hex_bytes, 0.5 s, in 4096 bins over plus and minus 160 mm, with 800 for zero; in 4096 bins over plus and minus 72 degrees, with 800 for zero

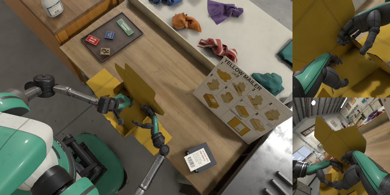R 16 1062 287, -88 12 45, 45 -3 89, 72, tips 15 4 124, 21 91 125, 4 91 125, -12 91 122, -22 89 109. L -64 1112 327, -8 99 -6, -78 -11 -62, 59, tips 16 -17 125, 21 -87 126, 4 -95 125, -12 -96 122, -28 -97 106. Base. Camera 1183, 5 94 34, 100 -5 0

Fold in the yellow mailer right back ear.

8008008008008008003F88008008008008008008008008008008008007DE82C7E780889B7CD7DD7FD8262538008008008008008008007F27FB800800800800800800800800800
